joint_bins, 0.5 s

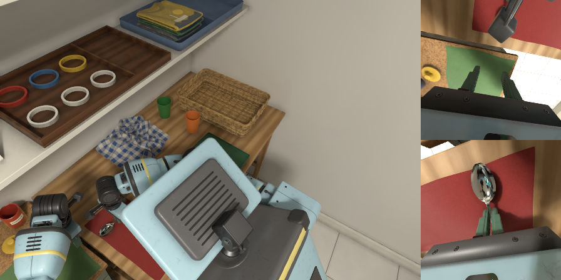R joints 127 1 -97 61 96 -86 -30, 595 18 822, -1 0 -100, 100 -2 -1, 6. L joints 137 29 -93 75 100 -96 -44, 611 182 929, 0 0 -100, -100 1 0, 48. Torso joints 300. Base. Camera 74 288 1867, 33 -59 -74, -83 -56 7

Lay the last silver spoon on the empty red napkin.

126 128 127 127 126 130 127 0 128 128 128 128 128 128 128 111 128 128 128 128
